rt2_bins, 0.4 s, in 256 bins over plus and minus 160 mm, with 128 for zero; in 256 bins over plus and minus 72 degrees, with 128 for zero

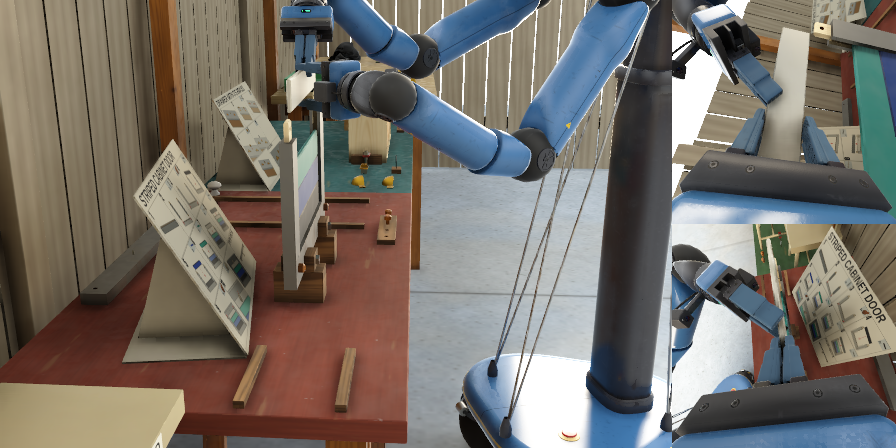R 676 147 404, 17 62 -76, 96 -27 0, 7. L 679 194 378, 49 -87 0, 0 0 -100, 52. Base. Camera 871 1573 555, -16 -94 -30, -98 18 -1

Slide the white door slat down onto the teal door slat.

0 128 128 128 128 128 128 255 128 128 128 128 127 128 48 128 128 128
